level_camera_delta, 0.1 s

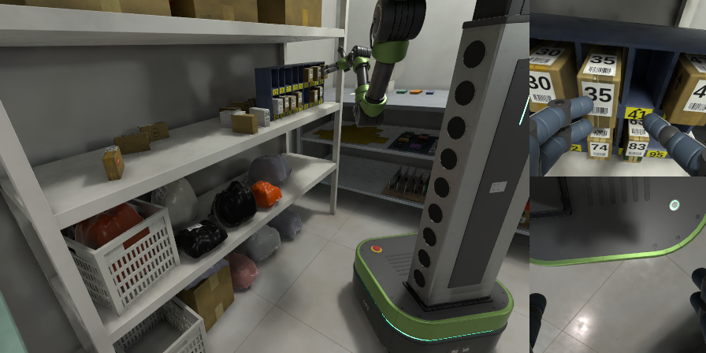R 840 668 917, 0 100 0, -12 0 99, 126, tips 0 -75 146, 12 74 147, -12 74 147. L 325 100 1552, -74 34 58, 62 0 79, 44, tips 0 31 145, 12 -30 147, -12 -30 147. Base. Camera 1114, -2 41 91, 100 6 0

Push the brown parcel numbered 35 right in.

R500500500 L493502513500501500499t500500500i500500500m500500500 B500500500
